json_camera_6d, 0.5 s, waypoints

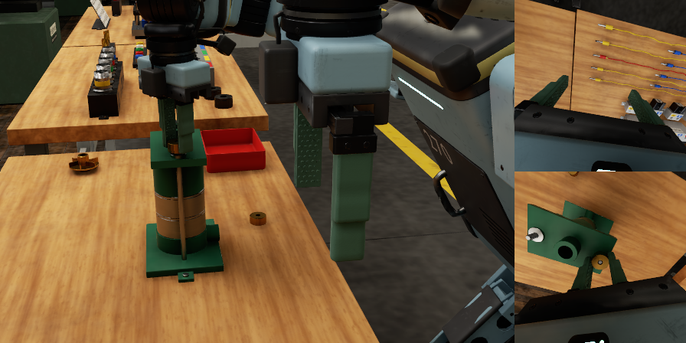R -117 -44 952, 1 93 36, 69 26 -68, 28. L 48 22 459, 1 93 37, 13 36 -92, 110. Base. Camera 516, -1 -93 -37
{"right": {"position": [-0.117, -0.044, 0.952], "rotation": [0.724, -0.261, 0.638, 0.689, 0.255, -0.678], "gripper": 0.028}, "left": {"position": [0.048, 0.022, 0.459], "rotation": [0.991, -0.057, 0.120, 0.133, 0.362, -0.923], "gripper": 0.110}, "base": [0.000, 0.000, 0.000]}

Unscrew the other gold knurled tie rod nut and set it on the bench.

{"right": {"position": [-0.118, -0.046, 0.951], "rotation": [0.993, 0.027, -0.117, -0.119, 0.364, -0.924], "gripper": 0.043}, "left": {"position": [0.048, 0.022, 0.459], "rotation": [0.991, -0.057, 0.120, 0.133, 0.362, -0.923], "gripper": 0.110}, "base": [0.000, 0.000, 0.000]}
